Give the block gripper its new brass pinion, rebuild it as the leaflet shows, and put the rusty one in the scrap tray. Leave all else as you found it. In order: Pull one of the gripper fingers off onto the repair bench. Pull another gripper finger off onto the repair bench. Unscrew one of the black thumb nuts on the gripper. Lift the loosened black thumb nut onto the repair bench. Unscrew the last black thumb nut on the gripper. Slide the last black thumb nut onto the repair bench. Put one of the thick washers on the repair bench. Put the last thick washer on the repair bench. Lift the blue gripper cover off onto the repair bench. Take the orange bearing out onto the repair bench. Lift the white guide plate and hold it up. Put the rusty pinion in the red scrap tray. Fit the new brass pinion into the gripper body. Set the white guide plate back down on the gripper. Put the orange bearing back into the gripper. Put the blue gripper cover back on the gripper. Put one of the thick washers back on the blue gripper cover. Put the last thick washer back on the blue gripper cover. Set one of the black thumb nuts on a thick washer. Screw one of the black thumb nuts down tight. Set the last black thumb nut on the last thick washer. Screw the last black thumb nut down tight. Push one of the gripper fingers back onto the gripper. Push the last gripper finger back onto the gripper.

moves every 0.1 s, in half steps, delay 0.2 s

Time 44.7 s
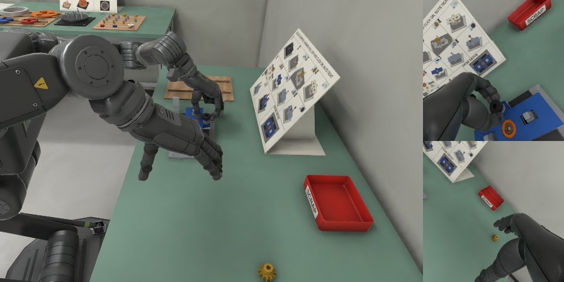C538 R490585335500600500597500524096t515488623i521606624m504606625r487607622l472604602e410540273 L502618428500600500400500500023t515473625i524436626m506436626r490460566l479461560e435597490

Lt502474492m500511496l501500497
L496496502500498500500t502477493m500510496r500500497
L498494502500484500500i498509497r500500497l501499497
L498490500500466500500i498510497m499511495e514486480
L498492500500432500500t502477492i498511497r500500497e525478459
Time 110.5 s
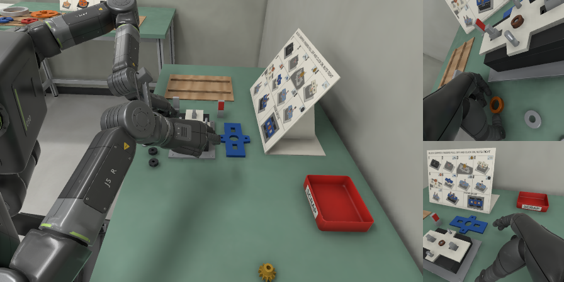C538 R492607385498577564600499504096t515488623i524605624m506606625r490540566l479539560e444594281 L462642447492599511419500442025t517480607i516426608m506456574r490460566l479461560e430563498

hold
hold
R496496500
Li500501500
R496496502
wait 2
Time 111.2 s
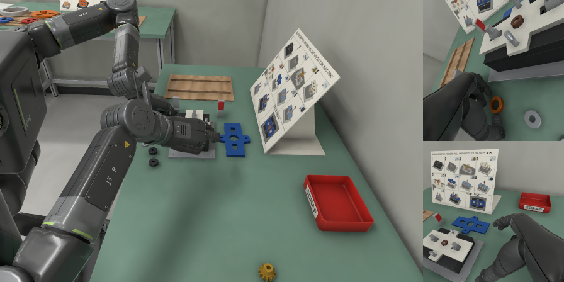C538 R492606386498577564600498505096t515488623i524605624m506606625r490540566l479539560e445594282 L462642447492599511419500442024t517480607i516426608m506456574r490460566l479461560e430563498

hold
L498472500
L500444500
L507414495498500498500
R496496500 L517402488496500497500i500499500
L538402477495502495500e490450485
L552422467496502497500e503458473
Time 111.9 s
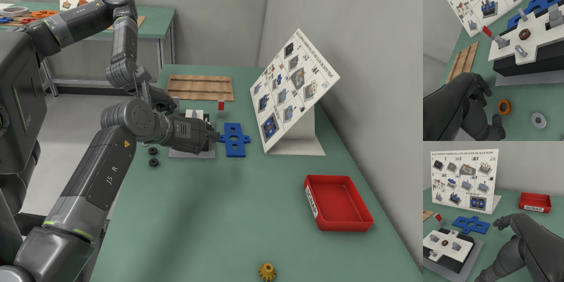C538 R492606386498577564600498505096t515488623i524605624m506606625r490540566l479539560e445594282 L463633447492599511419500442024t517480607i516427608m506456574r490460566l479461560e428558499

L560450463494502497500
L552476465494502497500
L532492480
hold
hold
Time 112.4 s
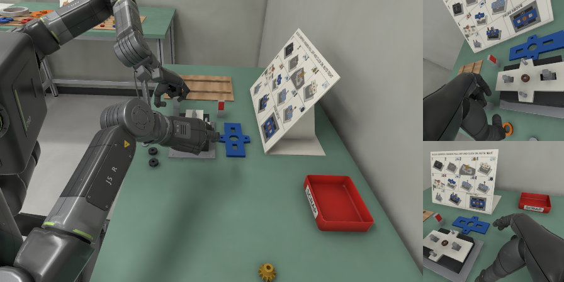C538 R492606386498577564600498505096t515488623i524605624m506606625r490540566l479539560e445594282 L475616439495600506418499443025t516480607i516426608m506456574r490460566l479461560e429551494

hold
hold
Lt500500501i500499502
Lt501505508i499493510
Lt502515515i498481516
Lt500525515i499475513
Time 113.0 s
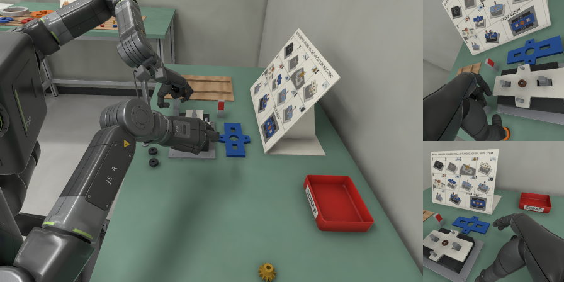C538 R492606386498577564600498505096t515488623i524605624m506606625r490540566l479539560e445594282 L477616438496600506418500443025t516480607i516425608m506456574r490460566l479461560e429551493

Lt499525509i500481506
Li501488500
Lt498508499
hold
hold
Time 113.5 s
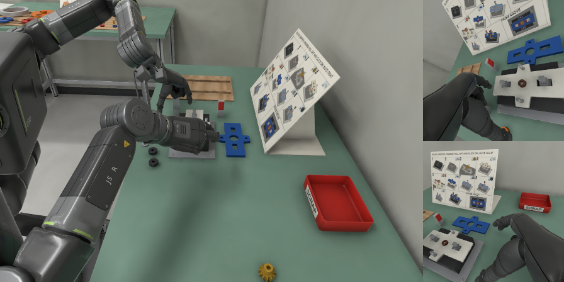C538 R492606386498577564600498505096t515488623i524605624m506606625r490540566l479539560e445594282 L477616438496600506418500443068t517509624i515397624m506456574r490460566l479461560e429551493

R498524514506502501500t500505501i500491501m500494500 L513488492498502498500t500491501i500505501
R500552530512504501500t500511501i500486501m500489500 L530480480496502497500i500511502
R499582544516504502500t500511501i500486500m500488500 L554484465495502495500t500492501i500509501
R500592548518504502500t500512500i500489500m500488500 L567498458495502495500t499495500i499507500
R497588545516506502500t500512500i500488500m500488500e495562523 L556518465494502497500t500495501i500504501
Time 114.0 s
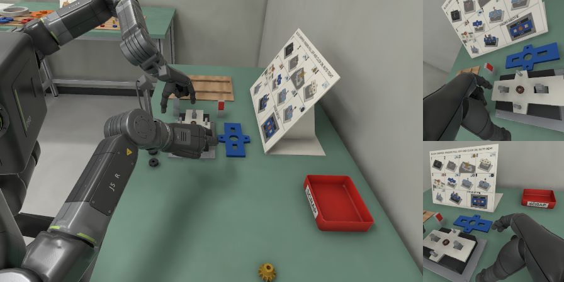C538 R492613390499573568600499503085t515495624i524594626m506598625r490540566l479539560e445598283 L481614435497600504417500444060t516503624i515402625m506456574r490460566l479461560e430551491

R496568537516506500500t500513500i500487500m500488500e492552519 L534530478494502497500t500498500i500501500
R495538523t500513500i500488500m500488500 L511524493
R495514511t500511500i500488500m500488500
Rt500510500i500488500m500488500
Rt500509500i500488500m500488500 L498498500500500498500
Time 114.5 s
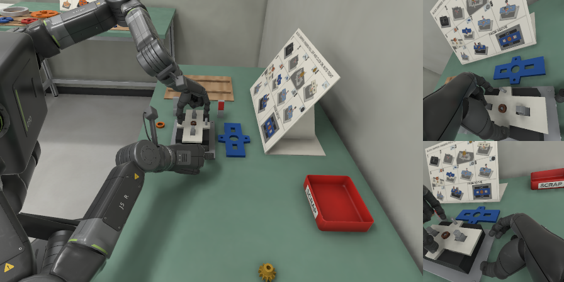C538 R492630399500564577600500500048t515514624i524575625m506580625r490540566l479539560e444611287 L492618429499600500417499445053t516500625i515407625m506456574r490460566l479461560e436555484

Rt500510500i500495500m500488500
Rt500510500i500494500m500495500
Rt500509500m500494500
Rt500501499m500498499l500500499
Rt501513496i499492498m500490497r500501498l500500498
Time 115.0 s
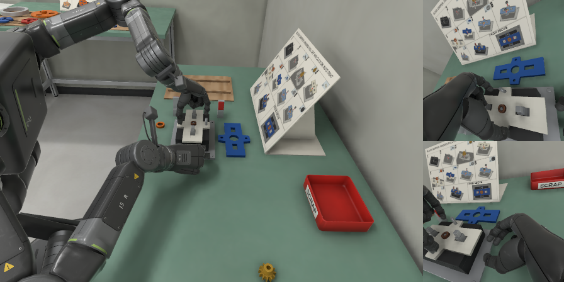C538 R492630399500564577600500500019t515529624i524562626m506564626r490540566l479539560e444611287 L492618428500600500417500445054t516500624i515406625m506456574r490460566l479461560e436555484

R497498506t500502500i499500500m500498500r500501500l500499500 L498498502
R498500518t501512497i499494498m500495498r500500499l500500499
R498502531t499494502i500504501m500503502r500500501l500500501
R498502532t499497501
R497498529
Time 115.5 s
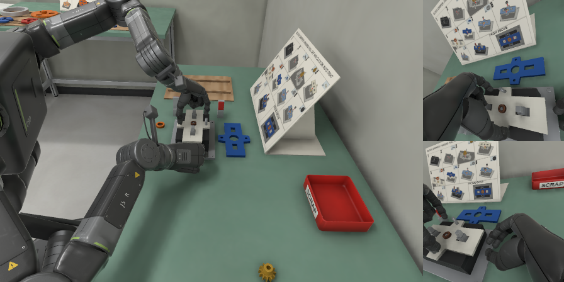C538 R492630401500564577600500500003t516539622i523556624m506557624r490540565l479539559e444612289 L492618428500600500417500445054t516500624i515406625m506456574r490460566l479461560e436555484

R498492518m500501500
R497486510
R497480506i501501500
R497480506
R497480506500498502500i501502500
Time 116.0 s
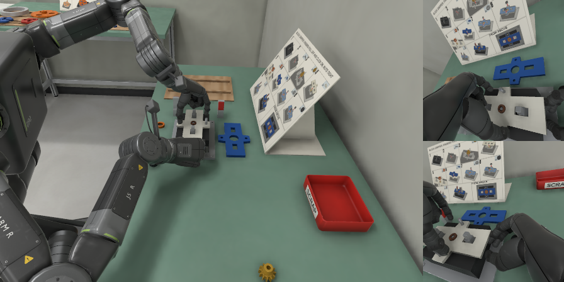C538 R492630405501565576600500499011t515534624i523559625m506560625r490540566l478539560e447615294 L492618428500600500417500445054t516500624i515406625m506456574r490460566l479461560e436555484

R497482506
R497486506i502503501
Ri502504501
hold
hold
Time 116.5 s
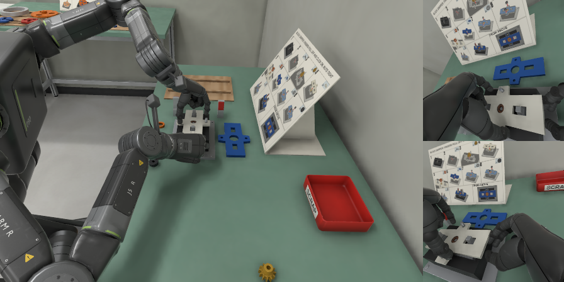C538 R492626405500565576600501499011t515534624i523559625m506560625r490540566l478539560e449614294 L492618428500600500417500445054t516500624i515406625m506456574r490460566l479461560e436555485

Ri501504501 L497506506486500500500
Ri501505502 L497516508472502501500e485522542
L497522508476502501500
L497522504
Ri502505501 L498514500
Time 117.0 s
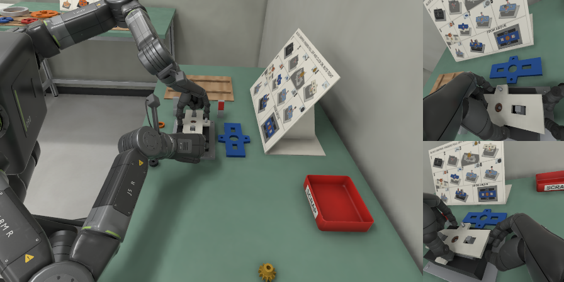C538 R492626405500564576600501499011t515534624i523559625m506560625r490540566l478539560e449613294 L492621429499599489416493446054t516500624i515406625m506456574r490460566l479461560e434558489

hold
hold
Lt500497500i500503500
Lt500495500i500506500
hold
Lt500495500i500506500
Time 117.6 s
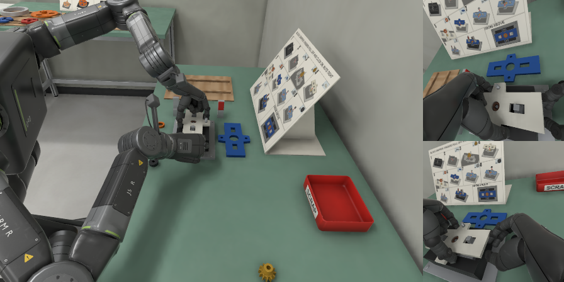C538 R492626405500564577600501499011t515534624i524560625m506560625r490540566l478539560e449613294 L492623429499599487416493446052t516498624i515408625m506456574r490460566l479461560e434560491

Lt499499500i500502500
Ri501505501 Lt499493500i500507500m500500499r500500499l500500499
Lt500488500i501513500m500500497r500500497l500500497
Lt500484500i501516500l501500497
Lm500500497r500500497
Ri502506501 L498492500506500499500t500484500i501517500m500500497r500500497l501499497
L498486500514500500500m500500497
L498478500518500500500m500500497r500500497
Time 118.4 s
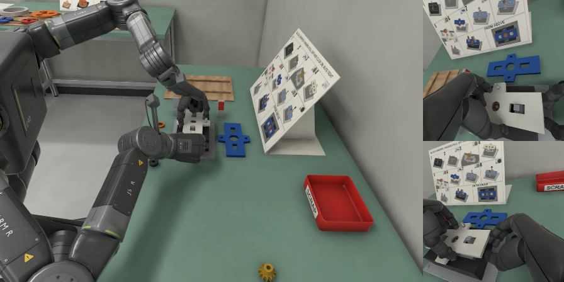C538 R492626405500564577600501499011t515534624i523560625m506560625r490540566l478539560e449613294 L492623429499599487416493446045t515494625i515412625m506456571r490460563l479461557e434560491

L498472498518500498500t500484499m500500497r500499497l500500498
L496468500512500499500
L496470500m500500497r500499497l500500498
L498478502
Lt499485499m500500497l500499499
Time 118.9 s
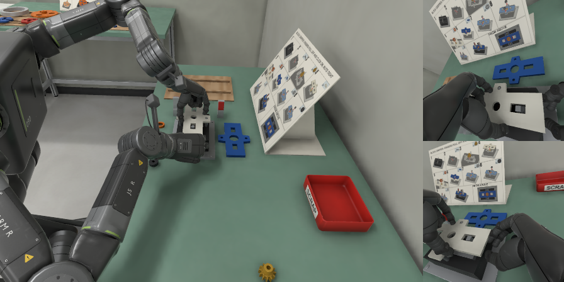C538 R492626405500564577600501499012t515534624i524561625m506560625r490540566l478539560e449613294 L492618428499600500416499445045t516494625i515412626m506456566r490459558l479460553e435556485

Ri501503501 Lm500499498r499499499l500499499
Ri499497500
Ri498495499
hold
R498496498 L497494504
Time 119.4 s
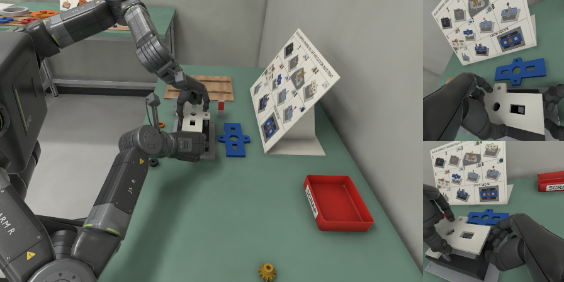C538 R492626406499564577600501500013t515534624i525564626m506560625r490540566l478539560e449614295 L492616429499600500416499445046t515494624i515412626m506455563r490458556l478459551e435554485

R497490494 L496478515
R497482488 L494460533e479476523
R497472490 L490458564
R498464496 L485468592
R498460504e512480503 L485482609
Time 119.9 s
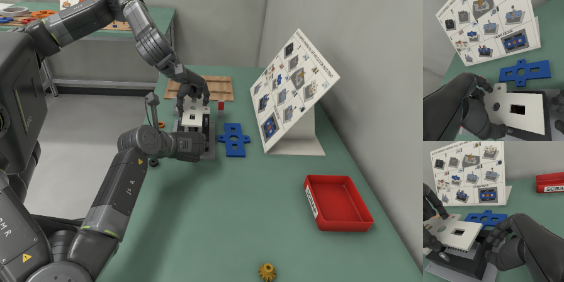C538 R492624404499564577600501500012t515534624i523561625m506560625r490540566l478539560e448612293 L492612433500600500416500445046t515494624i515412626m506455563r490458556l478459551e433552487

R499460506e515478506 L485492613
R497458510491490495500e522470512 L485502611
R497458512481482490500t500496500i500503500m500504500 L486510604t502484499r500499499l500499500
R500458518474476487500t500491500i500508500m500509500 L488524582
R501464522473476489500 L491534556
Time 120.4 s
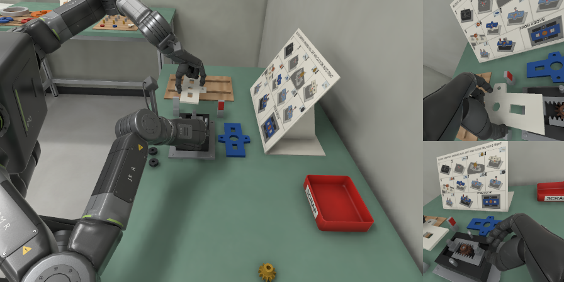C538 R492614405498567574600499504012t515534624i523561625m506560625r490540566l478539560e452607294 L488609460500600500416499445046t515494624i515412626m506455563r490458556l478459551e419553506

R499468528474474489500 L495524525
R500472530474476489500 L499508508
R500476534474476487500 L498498498
R499482538474476487500
R497490541474476489500
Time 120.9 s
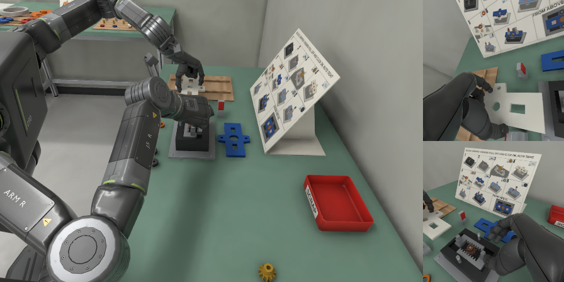C538 R492608410492581557597493524028t515525624i523568625m506569625r490540566l478539560e461598303 L487615470499600500416499445046t516494624i515412626m506455563r490457556l478458551e412558514

R497494541474476489500
R497500541474476489500
R497504541476476489500
R499508538476476489500
R498514536474474487500
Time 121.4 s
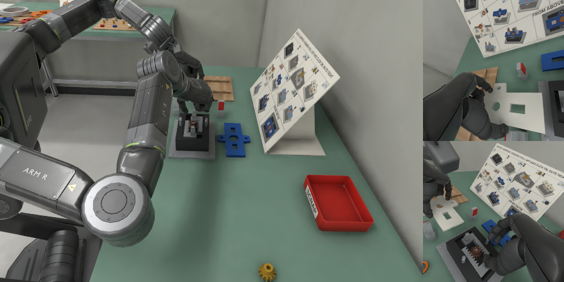C538 R492607421491594533587492549029t515525624i523568625m506569625r490540566l478539560e469591317 L487615470499600500416499445046t516494624i515412626m506455563r490457556l478458551e412558514

R498520531474474487500e512478547
R495526525474476489500
R496530515476478489500
R495532509476478489500
R498518502485486492500
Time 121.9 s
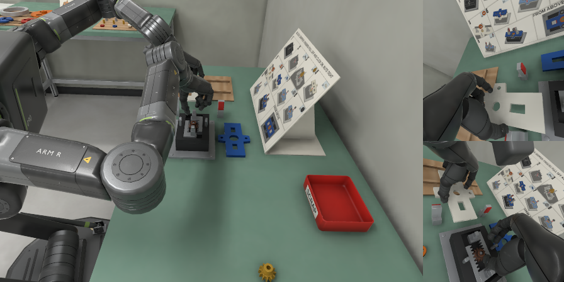C538 R492611428495599511575496566029t515525624i523568625m506569625r490540566l478539560e472586329 L487615470500600500416499445046t516494624i515412626m506455563r490457556l478458551e412557514

hold
hold
Lt500484500
hold
hold
hold
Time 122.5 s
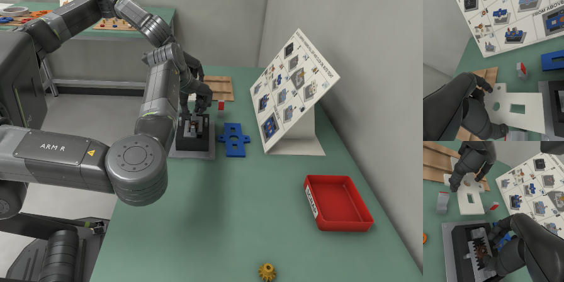C538 R492616429500600500567500574029t515525624i523568625m506569625r490540566l478539560e473585333 L487615470500600500416499445046t516494624i515412626m506455563r490457556l478458551e412557514

R498500496 L500496498
hold
L500498496
hold
hold
hold
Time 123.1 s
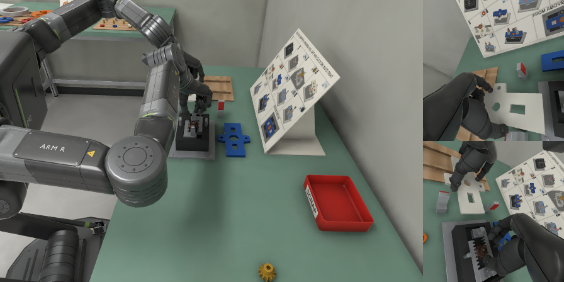C538 R492616428500600500567500574029t515525624i523568625m506569625r490540566l478539560e473585333 L487615470500600500416499445046t515494625i515412626m506455563r490457556l478458551e412557514

R500512498500498500500
R500528498
R500540498
R498538498
R498526498
hold
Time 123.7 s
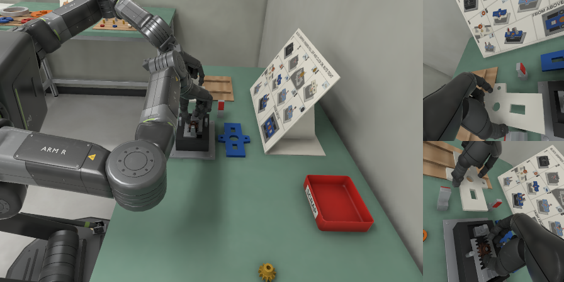C538 R492621428500600500567500574029t515525624i523568625m506569625r490540566l478539560e473588332 L487615470500600500416499445046t515494625i515412626m506455563r490457556l478458551e412558514

hold
Rt500502500i500497500m500498500
Rt500504500i500495500m500495500
hold
Rt500504500i500495500m500495500
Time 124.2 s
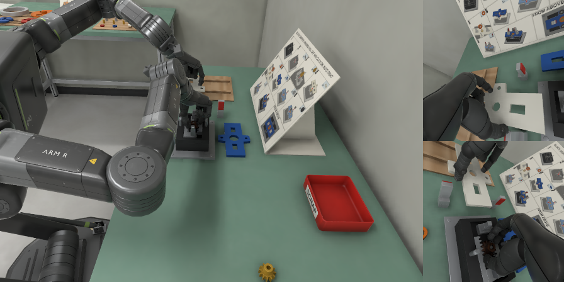C538 R492625428500600500567500574027t515525624i523567625m506568625r490540566l478539560e472590332 L487615470500600500416499445046t515494625i515412626m506455563r490457556l478458551e412558514

Rt500503500i500495500m500495500
Rt500503500i500495500m500495500
Rt500503500i500495500m500495500
Rt500504500i500495500m500495500
Rt500499500i500499500m500495500
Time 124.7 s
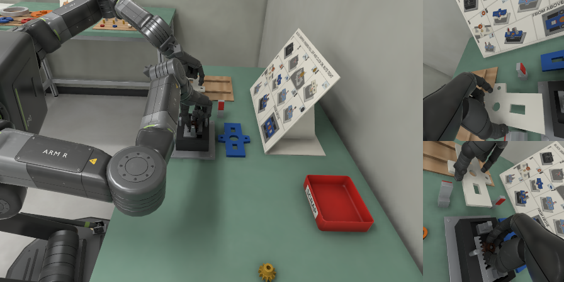C538 R492625428500600500567500574014t515531624i524560626m506560625r490540566l478539560e472590332 L487615470500600500416499445046t515494625i515412626m506455563r490457556l478458551e412558514

Rt501502499i500497499m500499499
Rt501508498i499496498m500498498r500500498l501500498 L498496498
Rt501513496i499494497m500496497r500500497
Rt501511497i499495498l501500497
R498490498i499494498m500495498r500500497l501500497
R498480498r500500497
R498472498r500500497l500500498
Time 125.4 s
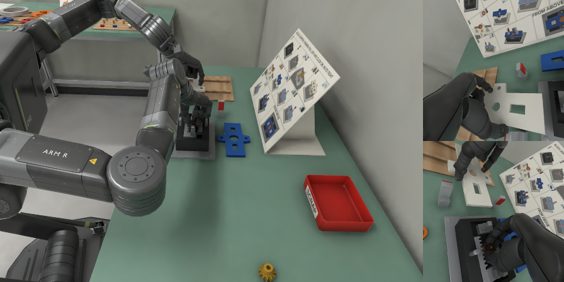C538 R492625428500600500567500574010t515533624i524558625m506558625r490540564l479539558e472590332 L487615470499600500416499445046t515494625i515412626m506455563r490457556l478458551e412557514

R498472498t501510497r500500497l500500498
R498466498t501511497m499494498l500500498
R498464498i498493498r500501497l500501498
R498474498l500501498
R500490498r500501498e502490500
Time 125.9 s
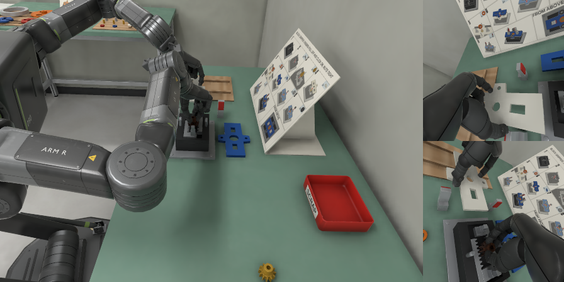C538 R492619428500600500567500574010t515533624i524558625m506558625r490540560l479539554e473588333 L487615470499600500416499445046t515494625i515412626m506455563r490457556l478458551e412557514

R500496498 Le500494498
Rt501512497r500501499l500501499
hold
hold
R513480488502508496500r499501499l500501499
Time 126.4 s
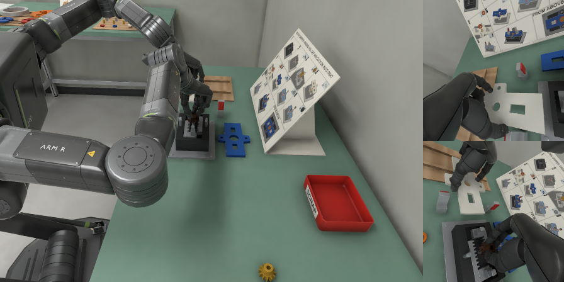C538 R492616428500600500567500574010t515532624i524557625m506557625r490541557l478541552e473585333 L487615470500600500416499445046t515494625i515412626m506455563r490457556l478458551e412557514

R531462474503516494500
R557462455503522494500
R577476438503522494500
R590488429503522494500
R592494428503520494500
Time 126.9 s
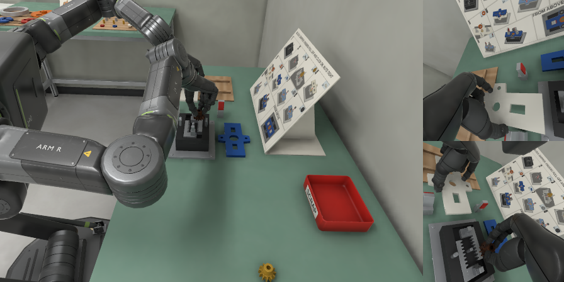C538 R498611424503600501573497568010t515533624i524557626m506557625r490542556l478542551e473583330 L487615470500600500416499445046t515494625i515412626m506455563r490457556l478458551e412557514

R590498431503520494500e492498467
R591496433503522492500e492496471
R592496430503522492500e493498477
R590498431503522494500e494502483
R590498431503522494500
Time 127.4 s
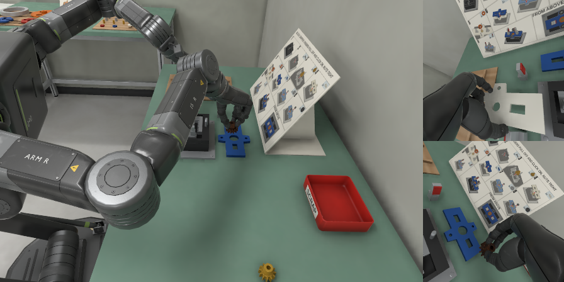C538 R522610406509600503585491553009t515533624i524557626m506557625r490542556l478542551e471583320 L487615469499600500416499445046t515494625i515412626m506455563r490457556l478458551e412557514

R590498431501522492500
R592496430501522492500
R590496431503522492500
R589496433503522492500
R590496431503522492500
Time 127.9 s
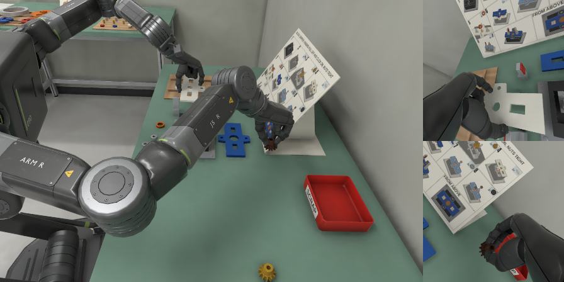C538 R544610390514599503592486537009t515533624i524557626m506557625r490542556l478542551e470583317 L487615469500600500416499445046t515494625i515412626m506455563r490457556l478458551e412556514

R591496433503520492500
R589500435503520492500
R587512439503520492500
R582524442503522492500
R557542459503522492500
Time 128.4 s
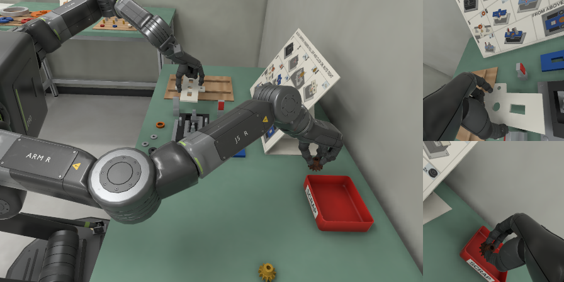C538 R571610371521598502596479517009t515533624i524557626m506557625r490542556l478542551e471583324 L487615469500600500416499445046t515494625i515412626m506455563r490457556l478458551e412556514

R530552478501520492500
R509540493501514494500
hold
Rt500512496i499494498r500501500
R496496500
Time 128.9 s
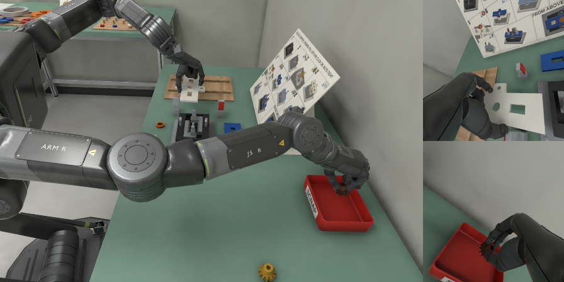C538 R584620362526597500597474500009t515533624i524557626m506557625r490542556l478542551e473585335 L487615469499600500416499445046t515494625i515412626m506455563r490457556l478458551e412556514

hold
R496506500
R496522502
R496538502
R494544503498500500500e499514508
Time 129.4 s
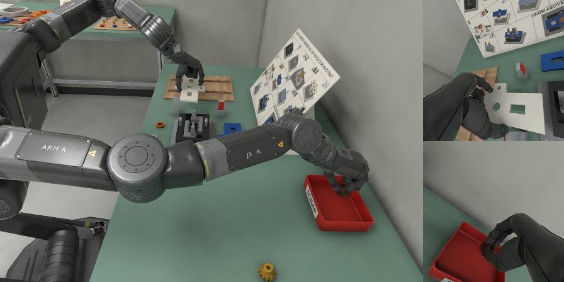C538 R584621362526596500596474500009t514533624i524557626m506558625r490543556l478542551e473585335 L487615469500600500416499445046t515494625i515412626m506455563r490457556l478458551e412556514

R494540501e501512506
R496528500
R496520498t500506498i499497499m500497498
Rt500501500i500499500m500499500
Rt500499500i500501500m500501500
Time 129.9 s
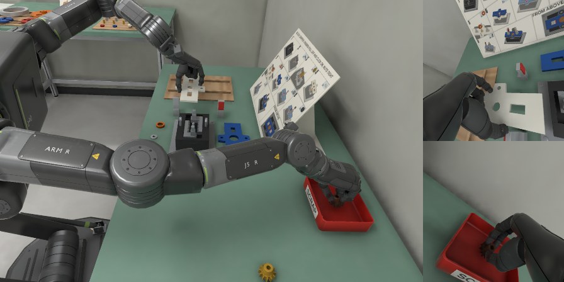C538 R584631362526597500597474500009t514533624i524557626m506558625r490543556l478542551e473589335 L487615469499600500416499445046t515494625i515412626m506455563r490457556l478458551e412557514

R496496500t500499500i500502500m500502500
Rt500498500i500502500m500502500
Rt500498500i500503500m500503500
Rt501492500i500509500m500509500r500499502l500499501
Rr500498506l501498505
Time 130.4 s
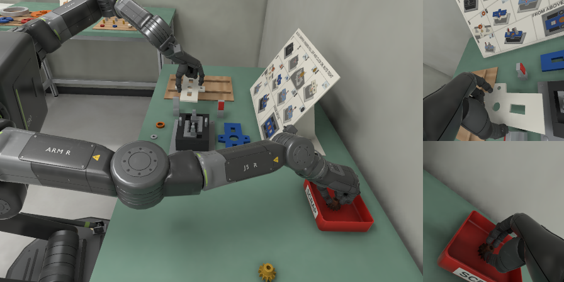C538 R584633362526597500597474500014t514530624i524560626m506560626r490543556l478542551e473590336 L487615469500600500416499445046t515494625i515412626m506455563r490457556l478458551e412556514

Rt501496500r500499504l500498504
Rm501502500r500497504l501498506
Rt500501500r500498504
Rl501500504 Lt502484499i501516499
Rl500500502
